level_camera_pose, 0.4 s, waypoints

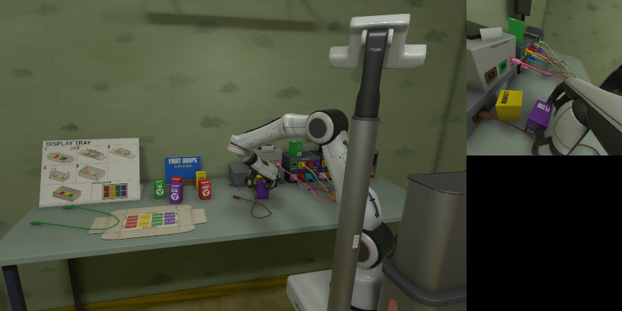R 150 518 1257, -4 95 32, 99 0 11, 35, tips 23 28 161, 23 103 159, 9 64 89, -14 61 79, -31 60 72. Base. Camera 1391, 0 27 96, 100 -1 0
R537630564496595532599500511035t500500500i500500500m500500500r500500500l500500500 B500500500

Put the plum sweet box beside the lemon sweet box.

R538628564496595532599500510039t497497508i499503508l501500500
